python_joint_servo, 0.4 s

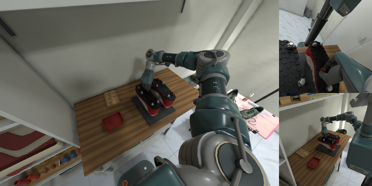R joints 96 58 -112 73 -49 93 60, 485 -325 192, -1 0 -100, -64 77 1, 3, tips 23 34 123, 16 58 126, 7 45 64, -10 41 57, -22 41 51. Torso joints 720. Base. Head -30 49. Camera 122 -43 678, 56 -33 -76, -50 -87 0
arm.servo_j([1.674, 1.014, -1.963, 1.272, -0.854, 1.616, 1.043])
arm.gripper.move(0.003)
arm.move_thumb(0.023, 0.034, 0.123)
arm.move_index(0.016, 0.058, 0.126)
arm.move_middle(0.007, 0.045, 0.064)
arm.move_ring(-0.010, 0.041, 0.057)
arm.move_little(-0.022, 0.041, 0.051)
torso.move(0.720)
base.move(0.000, 0.000, 0.000)
head.move(-0.525, 0.855)

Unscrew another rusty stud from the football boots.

arm.servo_j([1.676, 0.863, -1.973, 1.290, -1.140, 1.875, 0.449])
arm.gripper.move(0.000)
arm.move_thumb(0.016, 0.061, 0.111)
arm.move_index(0.022, 0.026, 0.109)
arm.move_middle(0.007, 0.045, 0.063)
arm.move_ring(-0.010, 0.042, 0.056)
arm.move_little(-0.021, 0.041, 0.051)
base.move(0.000, 0.000, -0.001)
